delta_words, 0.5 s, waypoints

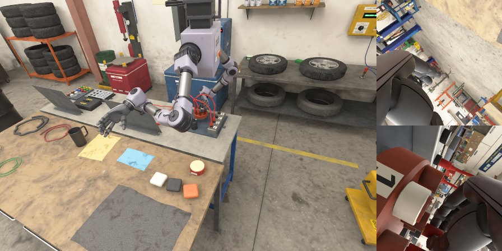R 18 896 1348, -70 23 -68, 70 2 -71, 12, tips 15 31 124, 21 58 125, 5 58 125, -12 43 56, -28 40 51. L -405 574 732, -1 18 -98, 95 -30 -7, 96, tips 15 12 123, 26 -105 124, 5 -106 125, -16 -106 122, -40 -102 103. Base. Camera 1019, -5 61 79, 100 8 0

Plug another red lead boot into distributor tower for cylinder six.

R left 1 down 8 away 2 tipaway 0 close 11t504532487i498481492m500487494r500499501l500500500 L right 0 B500500500
